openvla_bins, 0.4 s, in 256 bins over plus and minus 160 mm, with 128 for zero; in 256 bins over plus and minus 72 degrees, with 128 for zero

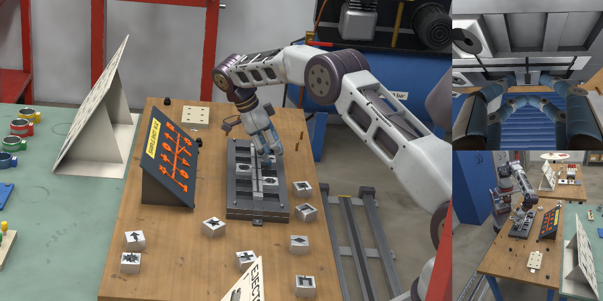R 124 7 1984, 44 80 41, 0 -46 89, 39, tips 19 -28 147, 18 28 147, -18 8 142, -18 -8 142. Base. Camera 967, 8 -88 -46

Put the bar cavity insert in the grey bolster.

147 132 87 128 107 132 132 128 117 128 128 140 128 128 151 132 128 105 132 128 128 128
